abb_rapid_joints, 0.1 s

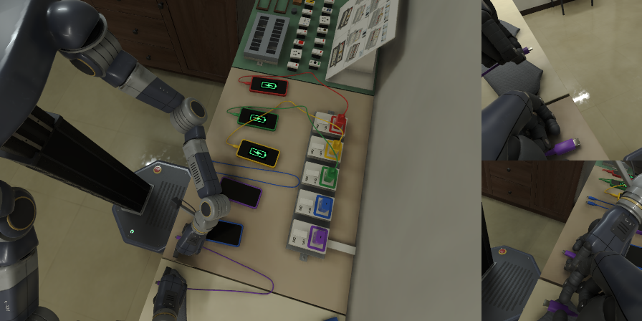R joints 71 54 -84 77 94 -103 -72, 343 -288 53, -41 1 -91, 2 100 0, 2, tips 17 35 107, 19 58 107, 7 46 62, -10 43 55, -22 42 51. L joints -6 43 -61 57 81 -72 -41, 335 -152 -3, -43 3 -90, 7 100 0, 18, tips 17 -24 106, 17 -70 108, 6 -44 74, -10 -40 66, -21 -39 59. Torso joints 579. Base. Camera 584 -161 920, -13 34 -93, 96 27 -4
T_ROB_R: MoveAbsJ [71.0,53.7,-83.9,77.0,93.9,-103.1,-72.0], vmax, fine, tool0;
T_ROB_R: g_MoveTo 1.6;
T_ROB_R: Set_thumb [17.3,35.0,106.9];
T_ROB_R: Set_index [19.2,57.6,107.2];
T_ROB_R: Set_middle [6.5,45.6,62.2];
T_ROB_R: Set_ring [-9.9,43.1,55.4];
T_ROB_R: Set_little [-22.4,42.2,50.8];
T_ROB_L: MoveAbsJ [-6.4,43.4,-60.9,57.5,80.6,-71.6,-41.1], vmax, fine, tool0;
T_ROB_L: g_MoveTo 17.6;
T_ROB_L: Set_thumb [16.8,-24.1,106.2];
T_ROB_L: Set_index [16.9,-69.7,107.6];
T_ROB_L: Set_middle [6.2,-43.7,74.4];
T_ROB_L: Set_ring [-9.8,-40.0,66.0];
T_ROB_L: Set_little [-21.4,-39.4,59.4];
Set_torso [578.6];
Set_base [0.0,0.0,0.0];

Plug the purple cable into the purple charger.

T_ROB_R: MoveAbsJ [71.0,53.7,-83.9,77.1,93.9,-103.1,-71.9], vmax, fine, tool0;
T_ROB_R: g_MoveTo 0.0;
T_ROB_R: Set_thumb [19.1,46.9,100.0];
T_ROB_R: Set_index [20.5,48.3,101.8];
T_ROB_R: Set_middle [6.6,45.6,62.2];
T_ROB_R: Set_ring [-10.2,43.4,54.9];
T_ROB_R: Set_little [-22.0,42.1,51.0];
T_ROB_L: MoveAbsJ [-6.2,43.3,-60.9,57.8,80.5,-71.9,-40.9], vmax, fine, tool0;
T_ROB_L: g_MoveTo 19.0;
T_ROB_L: Set_thumb [14.8,-23.2,106.7];
T_ROB_L: Set_index [15.9,-69.6,107.8];
T_ROB_L: Set_middle [6.2,-43.8,74.7];
T_ROB_L: Set_ring [-9.8,-39.9,66.5];
T_ROB_L: Set_little [-21.2,-39.4,59.5];
